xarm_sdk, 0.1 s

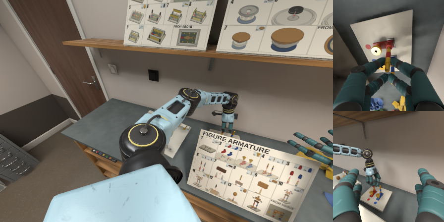R 643 164 337, 21 97 -8, 98 -21 0, 112, tips 19 -66 131, 19 66 131, -19 66 131, -19 -66 131. L 596 427 117, 14 -24 -96, 76 65 -6, 5, tips 18 9 131, 19 -12 132, -19 -6 130, -19 5 130. Base. Head 72 38. Camera 81 85 655, 23 75 -62, 95 -30 0
right.set_servo_cartesian([643.0, 163.8, 337.1, -176.7, -85.3, 74.7])
right.set_gripper_position(850)
right.move_thumb(18.6, -66.0, 131.1)
right.move_index(18.6, 65.9, 131.1)
right.move_middle(-18.6, 65.8, 131.2)
right.move_ring(-18.6, -65.9, 131.1)
left.set_servo_cartesian([596.4, 427.1, 116.5, -176.7, 15.7, 131.6])
left.set_gripper_position(35)
left.move_thumb(18.4, 9.3, 131.2)
left.move_index(18.6, -11.6, 131.7)
left.move_middle(-18.6, -6.0, 130.0)
left.move_ring(-18.6, 4.9, 130.2)
base.move(0.0, 0.0, 0.0)
head.move(72.4, 38.3)

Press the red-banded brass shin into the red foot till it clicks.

right.set_servo_cartesian([643.0, 163.9, 337.2, -176.9, -85.3, 74.9])
right.move_thumb(18.6, -65.8, 131.2)
right.move_index(18.6, 65.7, 131.2)
right.move_middle(-18.6, 65.7, 131.2)
right.move_ring(-18.6, -65.7, 131.2)
left.set_servo_cartesian([596.9, 426.9, 110.1, -176.8, 15.6, 131.6])
left.set_gripper_position(0)
left.move_thumb(18.4, -2.5, 125.9)
left.move_index(18.6, 8.6, 121.7)
left.move_middle(-18.6, 7.6, 122.7)
left.move_ring(-18.6, -9.6, 122.9)
